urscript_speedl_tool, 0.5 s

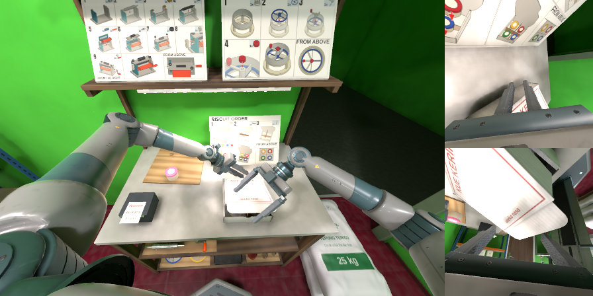R 89 537 283, -70 63 -34, 42 -2 -91, 126. L 118 647 509, 77 64 2, 64 -77 1, 26. Base. Camera 1519, 0 66 75, 100 0 0

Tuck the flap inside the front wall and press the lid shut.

speedl(in_tool([-0.002, -0.003, 0.002, 0.00, 0.00, 0.00]), a=5) # right
rq_move(5) # right
speedl(in_tool([0.000, 0.000, 0.000, 0.00, 0.00, 0.00]), a=5) # left
rq_move(204) # left
set_base([0.000, 0.000, 0.000])
